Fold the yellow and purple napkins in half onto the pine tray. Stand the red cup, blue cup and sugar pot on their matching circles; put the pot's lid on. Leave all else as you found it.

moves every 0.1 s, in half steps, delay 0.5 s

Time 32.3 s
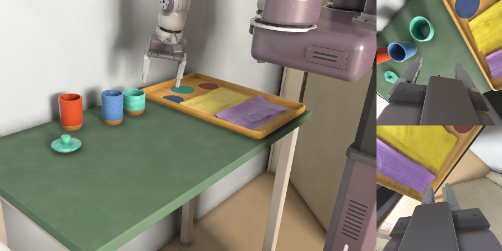C524 R567585580499600499499501600030e580462561 L483590518486598517598512515083e503465500

R541488524500566500500 L391500457523442511500
R541490524501564497500 L400498461522448509500
R540490527501564497500 L413498466520454508500
R539490523500560500500 L436498476514468506500
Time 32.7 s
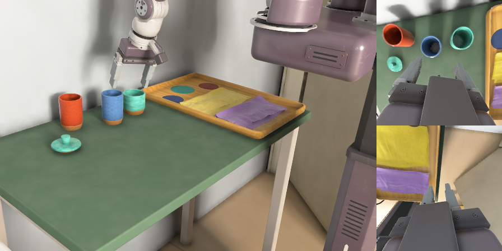C524 R576583587500600499551501586030e588461564 L459591509470593521577511563083e490469488

R535492520500554500500 L461498484509480504500
R526494516500540500500 L483496493
R516496510502524499500
R508496503502510499500 L502498499501500502500
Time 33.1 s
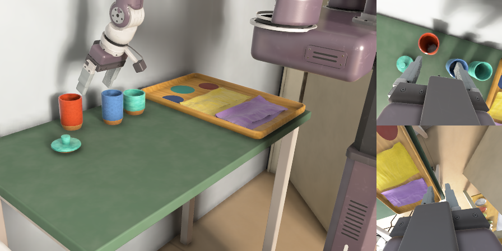C524 R583582591500600499581501558030e592460566 L440591502458588521551503586083e484473482

hold
R502498499500500500500
hold
hold
